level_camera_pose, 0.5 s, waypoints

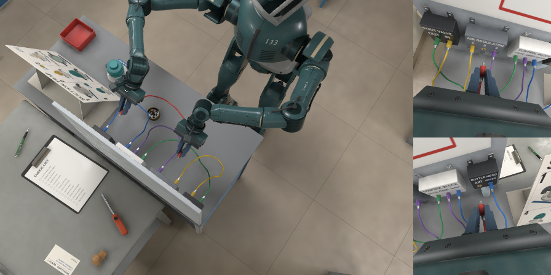R -302 1335 527, -37 79 -49, -81 -1 59, 13. L -72 1332 358, -37 78 -50, -80 1 60, 12. Base. Camera 2431, 2 95 30, 100 -2 0
R424834382463579451419499559013 L482833339463578450420501560012 B500500500

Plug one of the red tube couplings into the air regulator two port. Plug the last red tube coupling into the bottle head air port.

R420849374464579451419499558000 L477849333463578450420501560000
